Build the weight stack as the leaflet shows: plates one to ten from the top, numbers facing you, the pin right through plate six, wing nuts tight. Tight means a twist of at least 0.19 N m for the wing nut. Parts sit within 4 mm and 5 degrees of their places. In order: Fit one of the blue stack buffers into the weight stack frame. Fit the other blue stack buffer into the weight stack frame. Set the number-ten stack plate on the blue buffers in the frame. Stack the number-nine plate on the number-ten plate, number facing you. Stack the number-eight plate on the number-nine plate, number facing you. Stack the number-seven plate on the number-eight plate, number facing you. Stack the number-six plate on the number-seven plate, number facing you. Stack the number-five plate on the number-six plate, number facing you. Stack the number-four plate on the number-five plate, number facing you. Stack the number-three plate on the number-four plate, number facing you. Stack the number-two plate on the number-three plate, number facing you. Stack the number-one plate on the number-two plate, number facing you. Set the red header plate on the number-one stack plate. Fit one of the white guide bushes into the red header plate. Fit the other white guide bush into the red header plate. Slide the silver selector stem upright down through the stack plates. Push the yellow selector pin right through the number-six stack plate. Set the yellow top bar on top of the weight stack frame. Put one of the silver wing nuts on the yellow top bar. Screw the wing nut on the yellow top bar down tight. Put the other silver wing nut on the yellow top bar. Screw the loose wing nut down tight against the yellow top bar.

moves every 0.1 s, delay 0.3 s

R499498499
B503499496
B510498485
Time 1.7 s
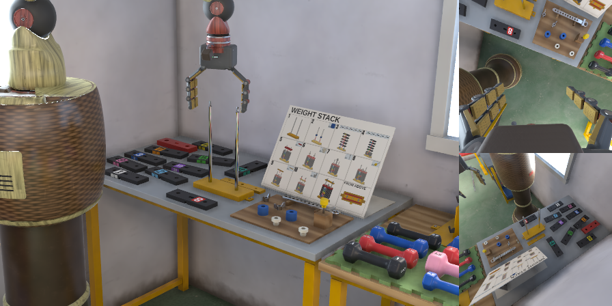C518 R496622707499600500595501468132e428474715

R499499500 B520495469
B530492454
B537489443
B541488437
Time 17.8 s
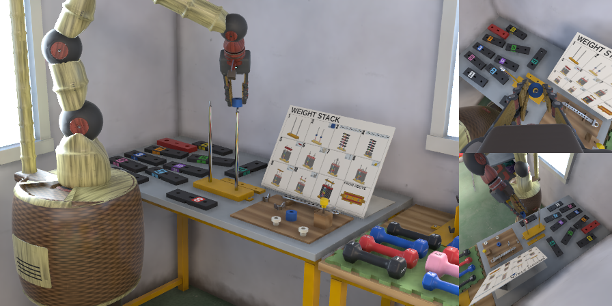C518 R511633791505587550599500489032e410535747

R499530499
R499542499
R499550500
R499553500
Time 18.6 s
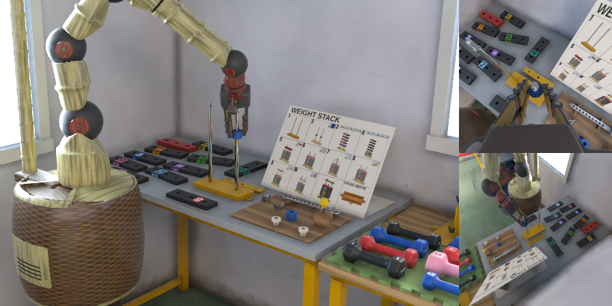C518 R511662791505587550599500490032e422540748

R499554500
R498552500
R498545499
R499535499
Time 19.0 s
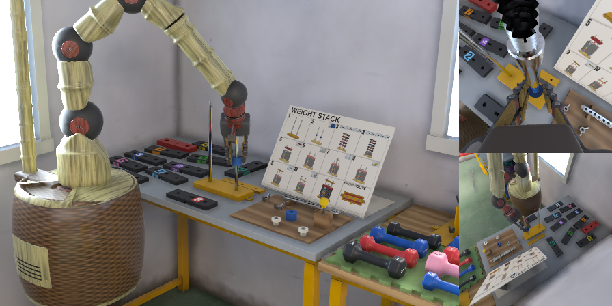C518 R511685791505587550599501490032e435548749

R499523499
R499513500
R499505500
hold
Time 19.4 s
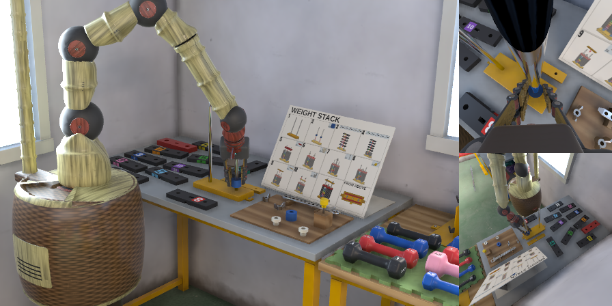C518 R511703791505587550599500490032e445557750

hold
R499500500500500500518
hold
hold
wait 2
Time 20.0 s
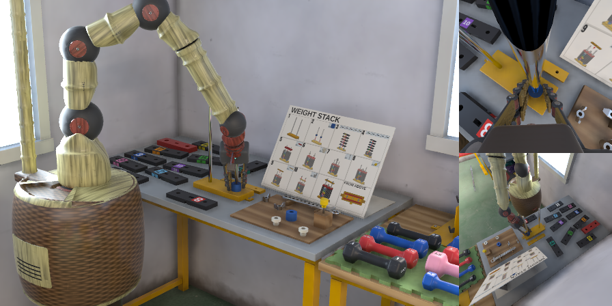C518 R511705791505586550599500489032e448559751

hold
R498499500
hold
hold
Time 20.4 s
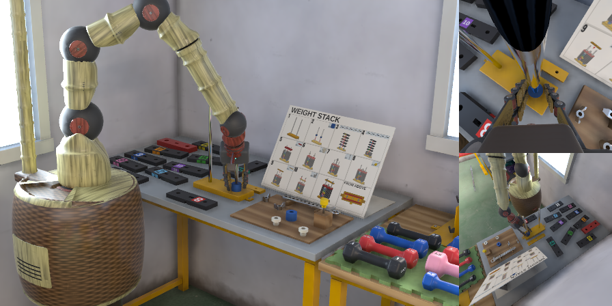C518 R511705791505587550599500489042e448560751

hold
R499489496
R498479491
R498470486
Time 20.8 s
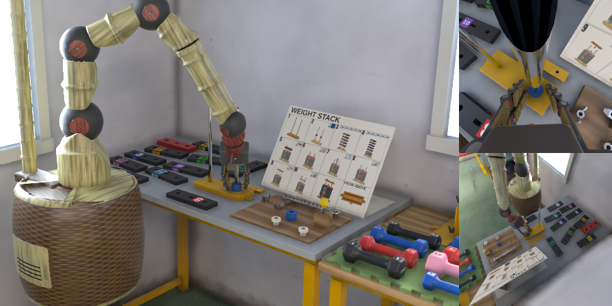C518 R511705791505587550599500489049e448560751

R496468483
R498465474
R498467465499500501500
R506474459499503501500
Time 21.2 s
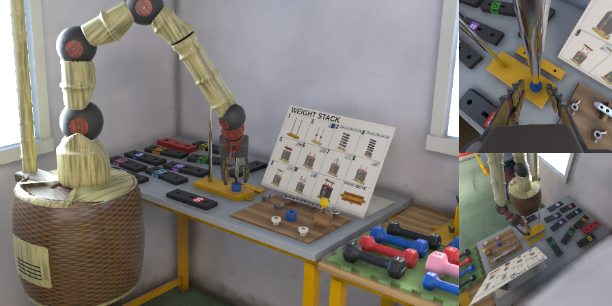C518 R511697787506586550599500489050e443556749

R517484457500506501500
R531495456500510500500
R541503455500514500500
R547509456499519500500
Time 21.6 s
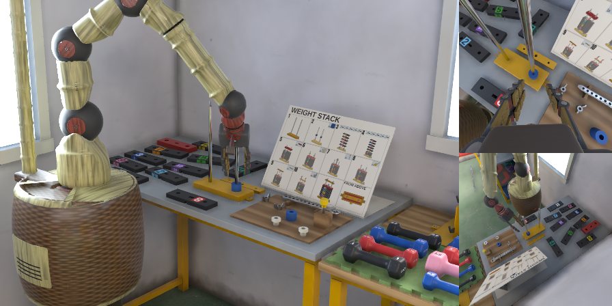C518 R512686773507587549599500486050e436550744

R549510458499522500500
R549511460499523499500
R548511462499522499500
R542512467500518499500
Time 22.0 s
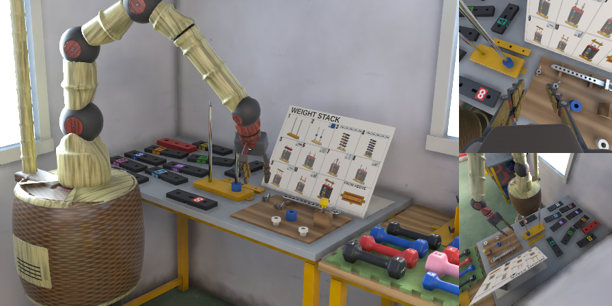C518 R529688755516587547594501466050e443553737

R534512474500513499500
R520515484499507499500
R509516493499503499500
R501512499
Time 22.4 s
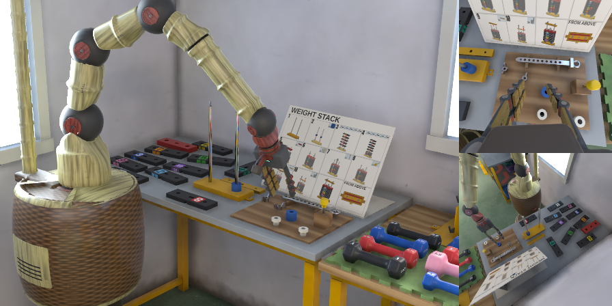C518 R547693740528587541582502442050e453559731

hold
Re505496500
hold
hold
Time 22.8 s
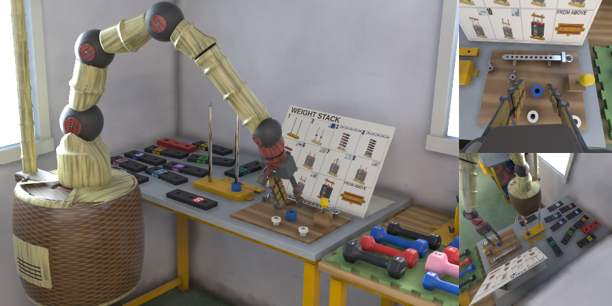C518 R551699737530587540579501439050e459564729

R500505499
R501510499500501499500
R501515499
R500514500
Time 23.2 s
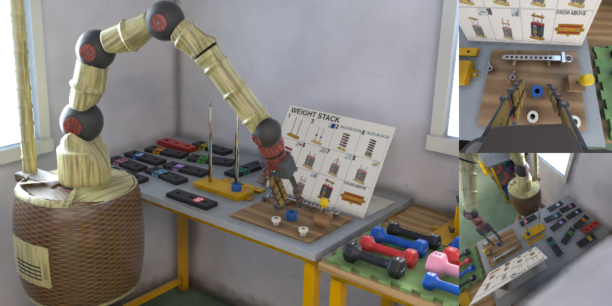C518 R551699737530587539579500439050e459564729

R499513500
R499511500
R499507500
hold
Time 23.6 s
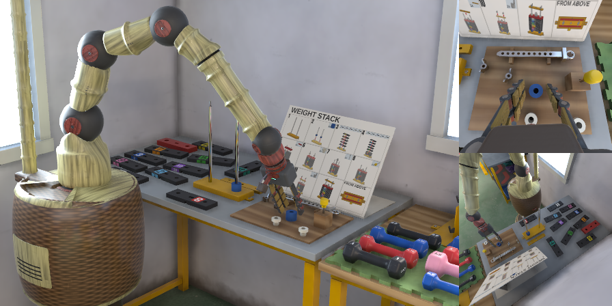C518 R552705737531587539578500438050e462567728

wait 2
R499498500500500500460
R499498500500500500460
R499498500500500500460
hold
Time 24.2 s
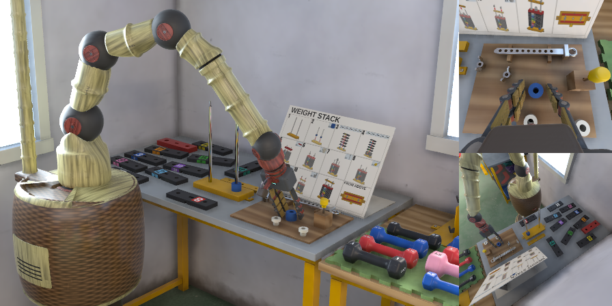C518 R552708737531587539578500438050e463569728

hold
R498498499500500500460
R498498499500500500464
hold
hold
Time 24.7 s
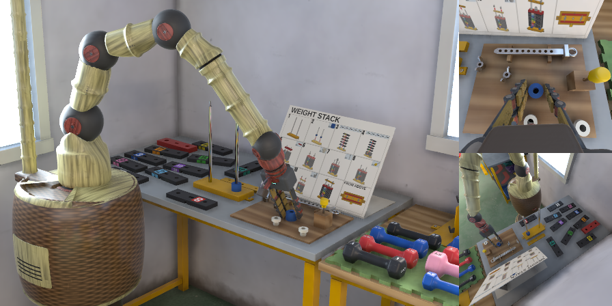C518 R552708737531587539578500438036e463569728

hold
hold
hold
R499493500
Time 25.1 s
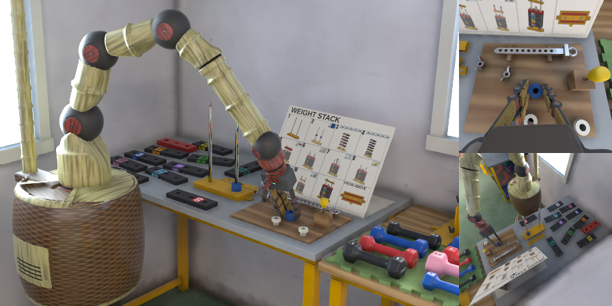C518 R552708737531587539578500438031e463569728

R499483500
R498472505500498499500
R494466513500495500500
R491461525500491500500
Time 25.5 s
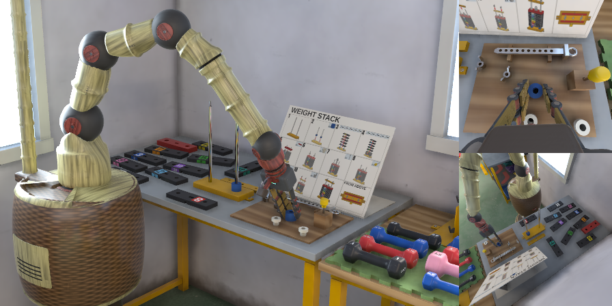C518 R552707737531587539578500438030e463569728

R488456535500488500500
R485454543500485500500
R484452544500485501500
R483452544501487501500
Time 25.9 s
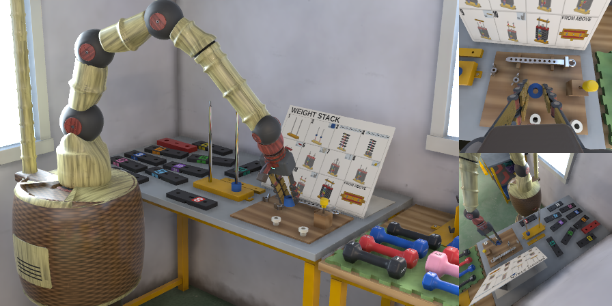C518 R550695742529587541582499443030e457562731

R483451543501489501500
R481451542501490500500
R481450541501492500500
R480450541501494500500
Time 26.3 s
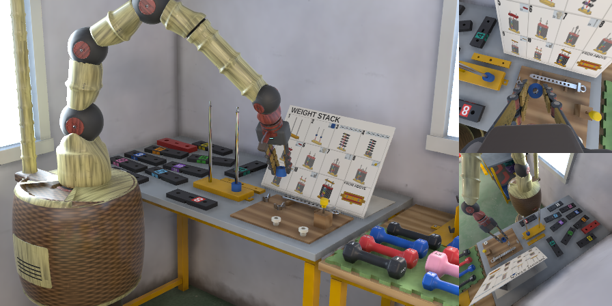C518 R545677759521587545591499459030e448552739

R480450540501495501500
R480450540501495501500
R480449540501496500500
R476451540501496500500
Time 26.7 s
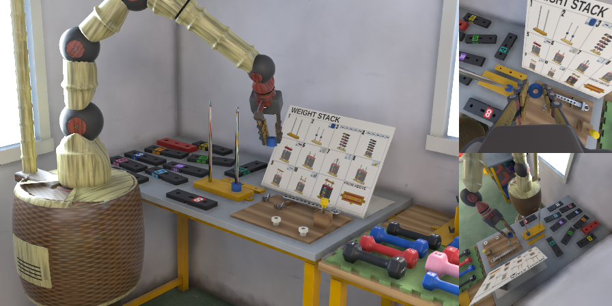C518 R537658776516587547595499470030e436544745

R469454538501495500500
R460461535501494501500
R451471530500493501500
R443480525500492500500
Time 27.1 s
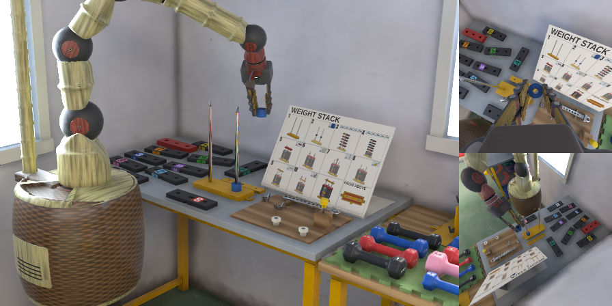C518 R529638792513587548597499475030e424539749

R438488520501492500500
R440494515501493501500
R448498511501494501500
R464504508500495501500
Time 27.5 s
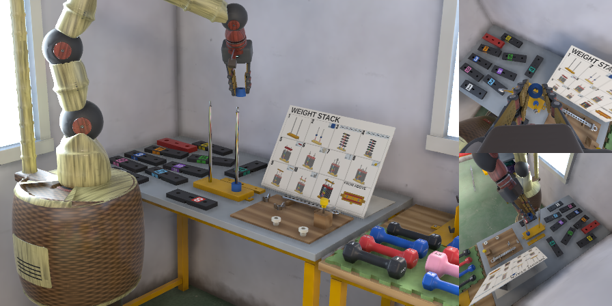C518 R511626805509587548599499484030e408535749

R480512505
R493513501
R499507500
R499501498
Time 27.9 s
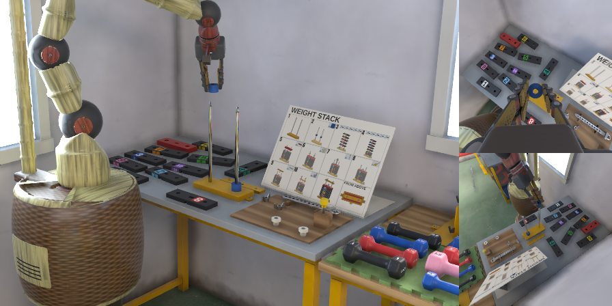C518 R490626810505587550600499492030e393534745

hold
hold
hold
hold
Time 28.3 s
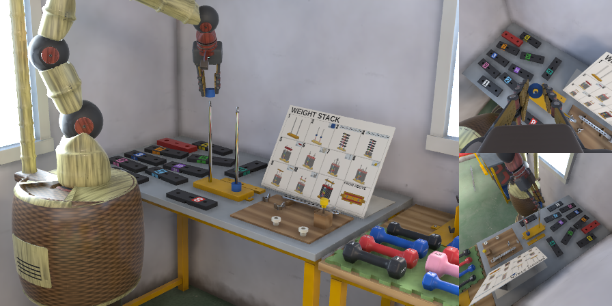C518 R489629811504587550600500493030e393534745

R501499499
hold
hold
hold
R499503499
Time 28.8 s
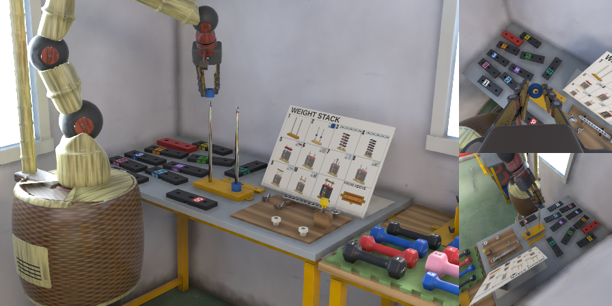C518 R489630811504587550600500493030e393534745

R499509499
R500513499
R500514499
R500514499
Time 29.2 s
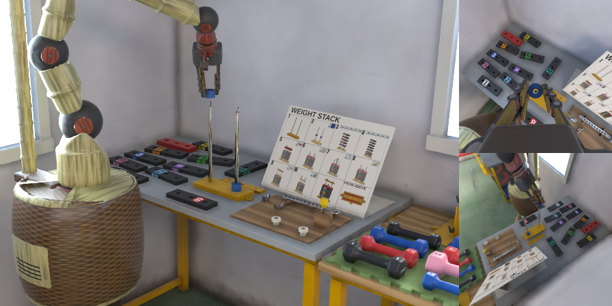C518 R489631811504587549600500493030e393534745

R499516499
R499524499
R499535499
R499547499
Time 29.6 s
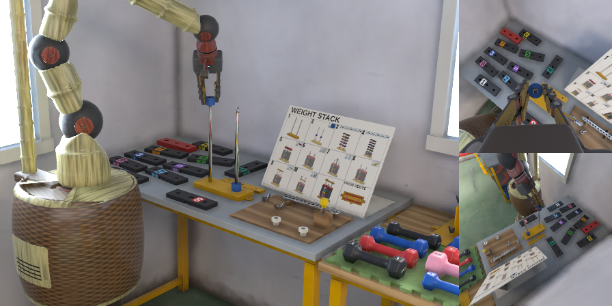C518 R489637811504587550600500493030e396535746

R500553499
R500557499
R499557499
R499557499
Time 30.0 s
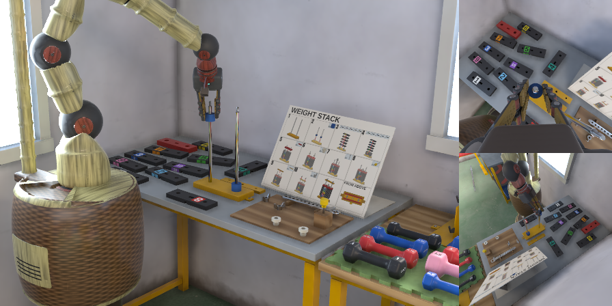C518 R489653811503587550600500493030e402537748

R499557499
R500558499
R500556499
R499548499
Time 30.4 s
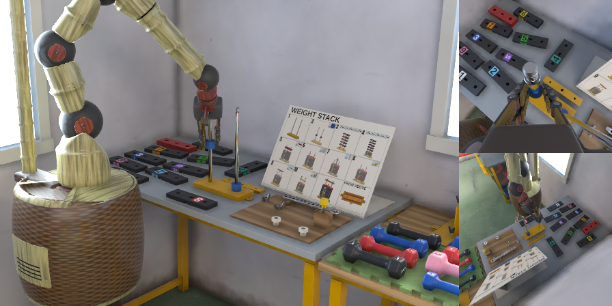C518 R489677811503587550600500493030e414543752

R499539499
R500526499
R499516499
R499506500500500500500
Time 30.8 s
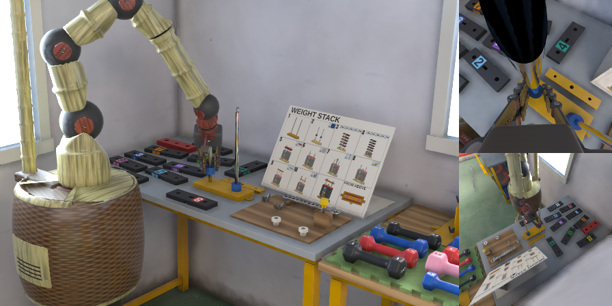C518 R489699811503587550600500493030e428553757

hold
R499500500
hold
R499500500500500500520
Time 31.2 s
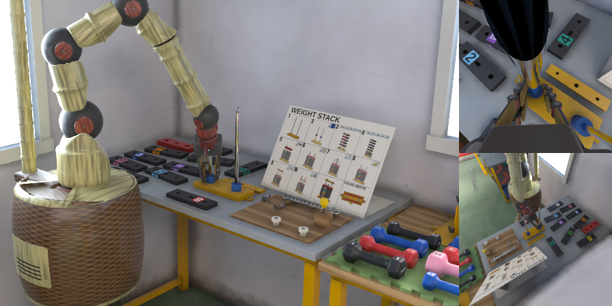C518 R489705811503587550600500493030e432558758

hold
hold
hold
hold
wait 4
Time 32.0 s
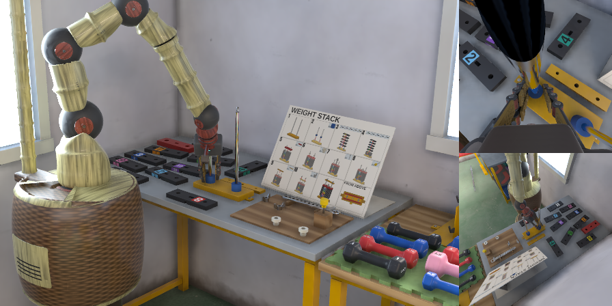C518 R489705811503587550600500493036e432558758

hold
R499489495500500500518
R499479490
R499469485
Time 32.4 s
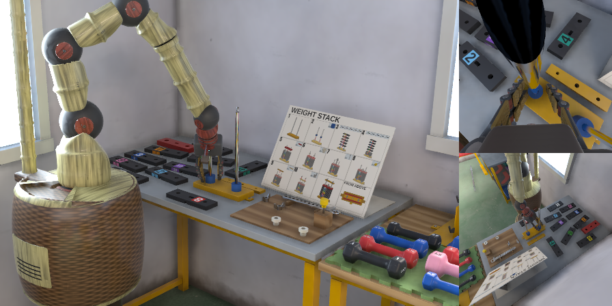C518 R489705811503587550600500493049e432558758

R498466481
R498466475
R496470471500499500500
R486479479499498500500
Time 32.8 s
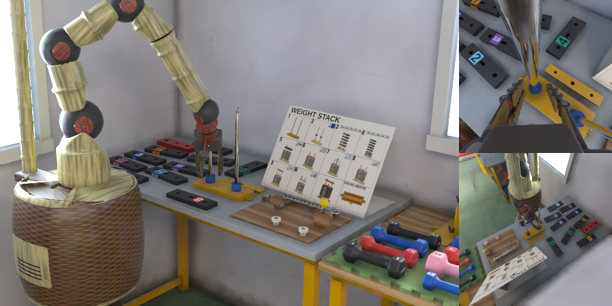C518 R489699807503587550600500493053e428554755

R475488493497496500500
R459495508496492500500
R447498518494489499500
R446497529492484498500
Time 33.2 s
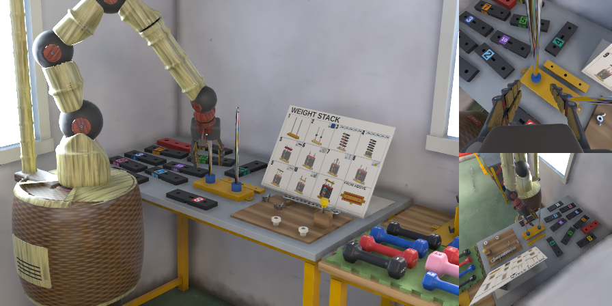C518 R487687798503587550600500494068e418548750

R454495539490479497500
R472494550488474495500
R488496557487471494500
R502503561487470492500
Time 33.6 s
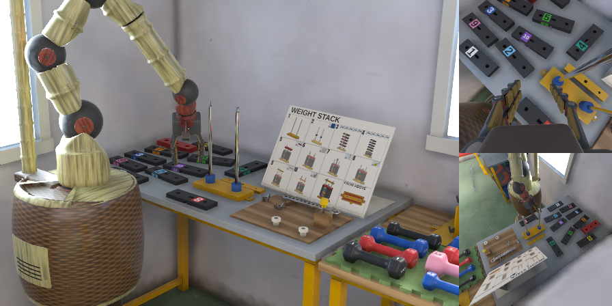C518 R468686804498591542600498508068e406544750

R509512560488470491500
R514521558491472490500
R517525553493474490500
R516525544495479491500
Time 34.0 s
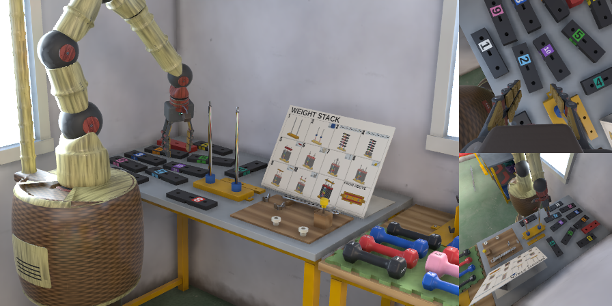C518 R461686826494597522589495546068e413542762

R513522534497484492500
R508521520499490495500
R504520508
R502513501501499499500
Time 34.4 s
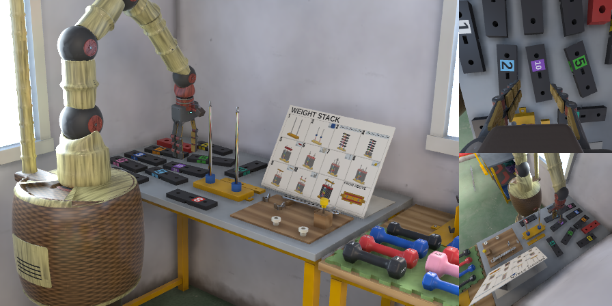C518 R468696848501600508566493575068e423551784

R501505499
hold
hold
hold
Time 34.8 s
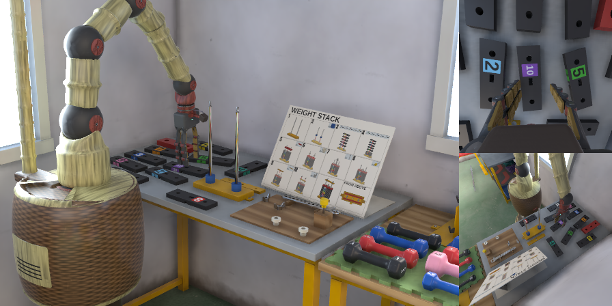C518 R470704853505600507558492581068e426556791

hold
R501499498
hold
hold
R500498499
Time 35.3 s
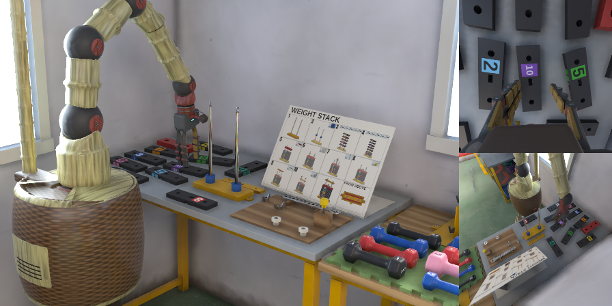C518 R470704853505600507558491581068e426556791

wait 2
R498502495
R496506492
R496510492
R497511495
R499512497
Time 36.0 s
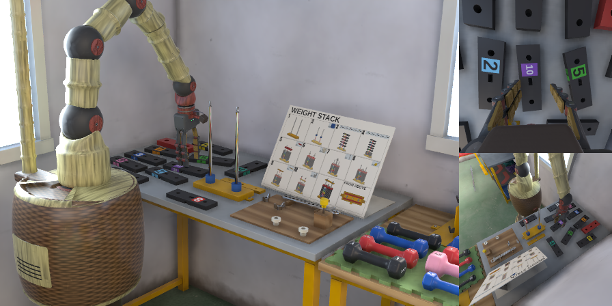C518 R470704853505600507558491581068e426556791

R500511499
R500506499
hold
hold
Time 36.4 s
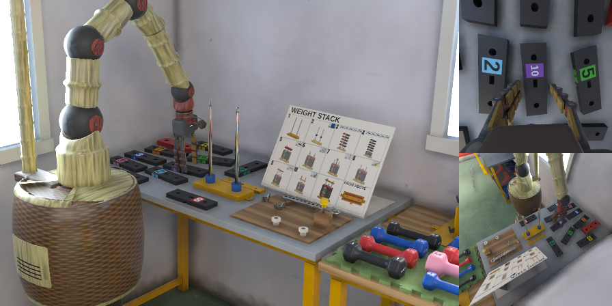C518 R468709851505600507558491581068e427558792

hold
R501498499500500500460
R501499499500500500460
R500499499500500500460
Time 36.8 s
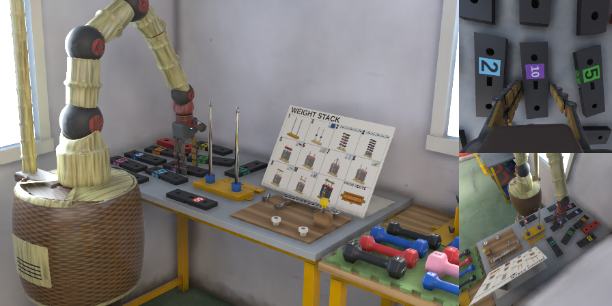C518 R468711851505600507558491581068e428559793

hold
R500498499500500500460
R500498499500500500460
R500498498500500500490
